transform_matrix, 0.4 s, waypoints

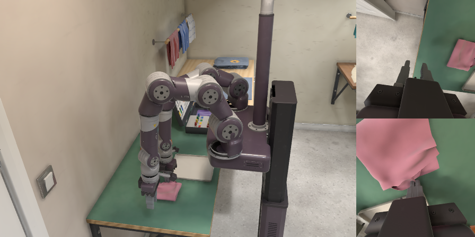R 372 -11 13, -1 -1 -100, 98 -19 0, 1. L 338 310 157, 6 0 -100, 3 -100 1, 31. Base. Camera -45 1204 1040, 24 -85 -47, -97 -24 -6
right matrix: 0.189 0.982 -0.006 0.372 0.982 -0.189 -0.008 -0.011 -0.009 -0.004 -1.000 0.013; gripper: 0.001
left matrix: 0.998 0.032 0.057 0.338 0.032 -0.999 -0.004 0.310 0.057 0.006 -0.998 0.157; gripper: 0.031
base: 0.000 0.000 0.000

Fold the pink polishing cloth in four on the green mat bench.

right matrix: 0.177 0.984 -0.008 0.371 0.984 -0.177 -0.008 -0.010 -0.009 -0.007 -1.000 0.019; gripper: 0.000
left matrix: 0.998 0.031 0.056 0.338 0.030 -1.000 0.007 0.310 0.056 -0.006 -0.998 0.157
